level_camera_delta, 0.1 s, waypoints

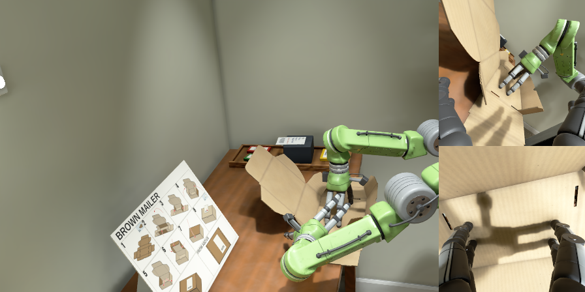R 295 848 1398, -1 100 1, -47 0 -88, 126, tips 18 -75 147, 18 74 146, -18 75 146, -18 -74 147. L 195 771 1241, 34 11 94, 73 -66 -18, 126, tips 18 101 127, 18 -101 129, -18 -102 129, -18 102 128. Base. Camera 1638, -4 38 92, 99 12 0

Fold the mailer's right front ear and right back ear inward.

R503511500499502499493t501506502i500497501m500499500r500502501 L499501501500500500500t500499500i500499499m500500500r500500500 B500500500
